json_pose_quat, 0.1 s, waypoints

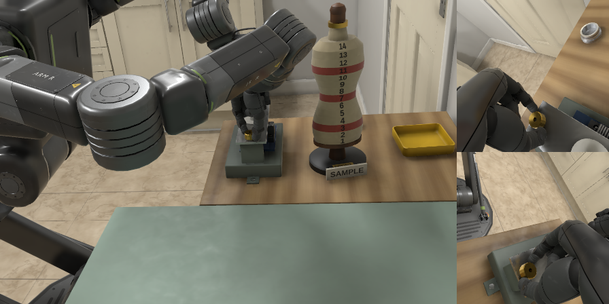R 472 -87 97, 0 0 -100, -62 79 0, 11, tips 15 29 124, 15 67 126, 7 44 64, -10 42 57, -22 41 51. L 476 69 98, 0 0 -100, -53 -85 0, 12, tips 13 -28 124, 15 -65 125, 7 -44 64, -9 -41 58, -22 -41 53. Base. Camera 561 -923 518, -14 87 -48, 99 10 -10
{"right": {"position": [0.472, -0.087, 0.097], "rotation": [0.002, 0.327, -0.945, 0.001], "gripper": 0.011, "thumb": [0.015, 0.029, 0.124], "index": [0.015, 0.067, 0.126], "middle": [0.007, 0.044, 0.064], "ring": [-0.010, 0.042, 0.057], "little": [-0.022, 0.041, 0.051]}, "left": {"position": [0.476, 0.069, 0.098], "rotation": [0.001, 0.962, -0.273, 0.000], "gripper": 0.012, "thumb": [0.013, -0.028, 0.124], "index": [0.015, -0.065, 0.125], "middle": [0.007, -0.044, 0.064], "ring": [-0.009, -0.041, 0.058], "little": [-0.022, -0.041, 0.053]}, "base": [0.000, 0.000, 0.000]}

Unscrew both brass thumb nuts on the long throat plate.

{"right": {"position": [0.472, -0.086, 0.097], "rotation": [-0.001, 0.003, -1.000, -0.001], "gripper": 0.012, "thumb": [0.016, 0.028, 0.124], "middle": [0.007, 0.043, 0.069], "ring": [-0.010, 0.041, 0.060], "little": [-0.022, 0.040, 0.054]}, "left": {"position": [0.475, 0.069, 0.098], "rotation": [0.000, 0.820, -0.572, -0.002], "gripper": 0.013, "thumb": [0.014, -0.027, 0.124], "middle": [0.007, -0.045, 0.063], "ring": [-0.010, -0.041, 0.058], "little": [-0.021, -0.041, 0.052]}}
